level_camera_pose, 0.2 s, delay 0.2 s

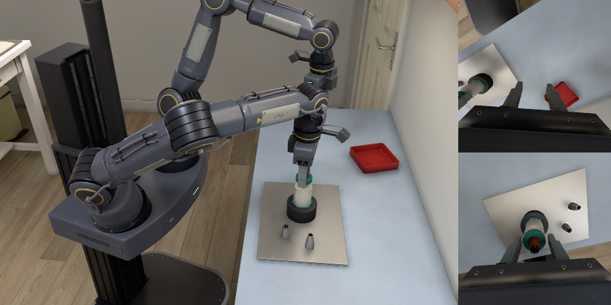R 174 704 916, 0 100 0, -30 0 -95, 52. L 243 632 1148, 0 100 0, 64 0 77, 46. Base. Camera 843, -2 56 83, 100 3 0
R544676479500600500470500405052 L561658537500600500564500577046 B500500500

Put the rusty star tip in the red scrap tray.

R543676479500600500409500458052
